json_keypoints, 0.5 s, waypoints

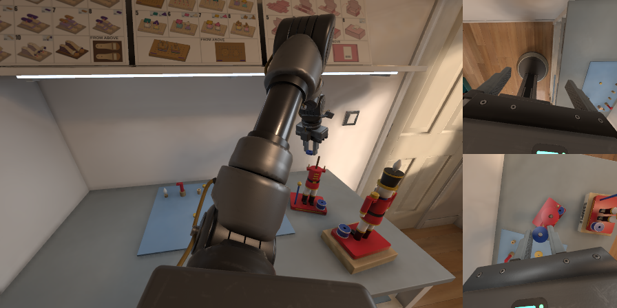R -219 -786 303, -23 -21 -95, -64 77 -1, 31. L 456 -24 504, 0 0 -100, 0 -100 0, 110. Base. Head -85 28. Camera 58 -91 637, 8 -88 -47, -100 -9 0
{"right": {"points": [-190.7, -761.2, 416.9, -202.6, -805.4, 303.1, -234.9, -766.4, 302.6]}, "left": {"points": [456.0, -23.7, 623.7, 456.0, -88.6, 503.6, 455.8, 41.4, 503.7]}, "base": [0.0, 0.0, 0.000], "head": [-1.484, 0.485]}

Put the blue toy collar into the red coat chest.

{"right": {"points": [-213.5, -747.1, 421.2, -237.0, -777.5, 307.0, -249.2, -761.1, 307.0]}, "left": {"points": [456.3, -24.0, 623.6, 456.3, -89.0, 503.6, 456.1, 41.0, 503.7]}}
